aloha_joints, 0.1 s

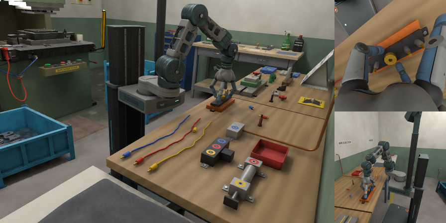R joints 8 -83 17 113 0 49 50, 313 322 59, 0 1 -100, 90 44 0, 51, tips 0 -35 157, 123 0 139, 0 35 157, -123 0 139. Torso joints 577. Base. Camera 1023 -812 492, -66 65 -39, 68 73 5
[0.136, -1.453, 0.300, 1.974, -0.003, 0.861, 0.868, 0.32, 0.000, -0.035, 0.157, 0.123, 0.000, 0.139, 0.000, 0.035, 0.157, -0.123, 0.000, 0.139, 0.577, 0.000, 0.000, 0.000]

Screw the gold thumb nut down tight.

[0.172, -1.496, 0.320, 1.938, 0.004, 0.882, 0.372, 0.27, 0.000, -0.030, 0.157, 0.124, 0.000, 0.139, 0.000, 0.032, 0.157, -0.123, 0.000, 0.138, 0.575, 0.000, 0.000, 0.000]
